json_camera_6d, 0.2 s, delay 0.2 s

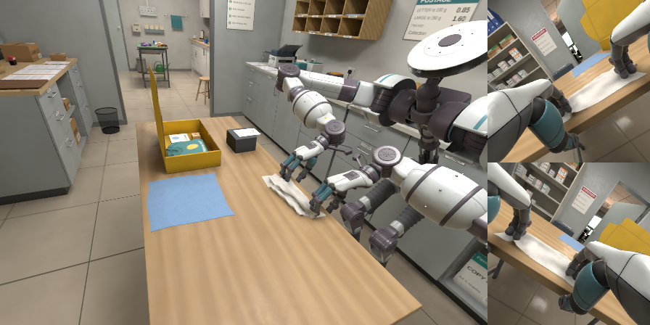R 200 62 927, -39 86 34, -82 -15 -55, 47, tips 21 24 153, 30 91 154, 6 92 154. L 270 156 779, -38 85 36, 85 16 50, 51, tips 21 -23 153, 30 -94 154, 6 -94 154. Base. Camera 525, 7 -85 -52
{"right": {"position": [0.200, 0.062, 0.927], "rotation": [0.421, 0.492, -0.762, -0.819, -0.154, -0.552], "gripper": 0.047, "thumb": [0.021, 0.024, 0.153], "index": [0.030, 0.091, 0.154], "middle": [0.006, 0.092, 0.154]}, "left": {"position": [0.270, 0.156, 0.779], "rotation": [-0.367, -0.501, 0.784, 0.849, 0.165, 0.503], "gripper": 0.051, "thumb": [0.021, -0.023, 0.153], "index": [0.030, -0.094, 0.154], "middle": [0.006, -0.094, 0.154]}, "base": [0.000, 0.000, 0.000]}

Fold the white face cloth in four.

{"right": {"position": [0.202, 0.063, 0.928], "rotation": [0.422, 0.490, -0.763, -0.812, -0.170, -0.558], "gripper": 0.042, "thumb": [0.021, 0.028, 0.153], "index": [0.030, 0.090, 0.154], "middle": [0.006, 0.091, 0.154]}, "left": {"position": [0.271, 0.158, 0.781], "rotation": [-0.368, -0.499, 0.785, 0.841, 0.182, 0.510], "gripper": 0.046, "thumb": [0.021, -0.027, 0.153], "index": [0.030, -0.092, 0.154], "middle": [0.006, -0.094, 0.154]}, "base": [0.000, 0.000, 0.000]}
